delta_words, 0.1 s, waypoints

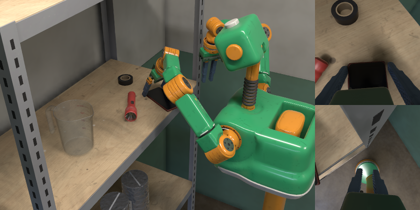R 179 785 1369, -6 99 15, 94 1 35, 20. L -26 830 1368, -26 86 44, 81 -5 59, 80. Camera 847, -1 55 83, 100 2 0

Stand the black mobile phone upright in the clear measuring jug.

R right 0 tipaway 0 L right 1 down 3 away 2 tipnear 1 tipleft 2
